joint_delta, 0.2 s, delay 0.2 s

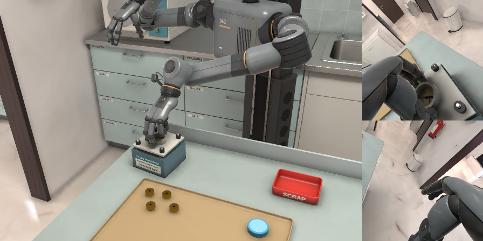R joints 38 71 -5 139 71 -103 58, 477 -225 1187, 1 0 -100, 100 0 1, 96, tips 17 -13 122, 29 106 123, 6 107 125, -18 107 121. L joints 83 60 -94 115 49 -73 104, 603 127 965, -1 0 -100, -94 -34 1, 49, tips 17 -11 124, 26 -77 125, 6 -77 125, -13 -40 66. Torso joints 668. Base. Camera 1141 962 1570, -53 -70 -49, -78 62 -3

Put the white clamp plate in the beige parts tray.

Rt500500500 L501498501499502496503482t501479497i499513498m500512497r500500495 B500500500
